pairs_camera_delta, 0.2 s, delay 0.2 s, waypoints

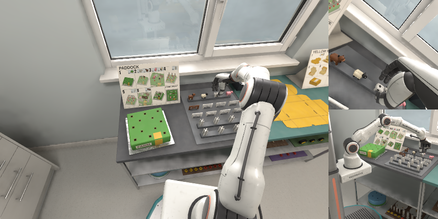R 394 -133 1044, 0 65 76, -15 -75 64, 42, tips 21 34 177, 34 98 178, 9 97 178, -14 57 94, -30 56 84. Base. Camera 783, 0 -65 -76

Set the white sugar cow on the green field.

position x=+0 y=+8 z=+10 rotation rx=+0.0 ry=+0.1 rz=+0.1 grip=-14 thumb thumb_x=+0 thumb_y=+7 thumb_z=+0 index index_x=+0 index_y=-8 index_z=+0 middle middle_x=+0 middle_y=-8 middle_z=+0 ring ring_x=+0 ring_y=+0 ring_z=+0 little little_x=+0 little_y=+0 little_z=-1 | base forward=+0 left=+0 turn_left=+0.0
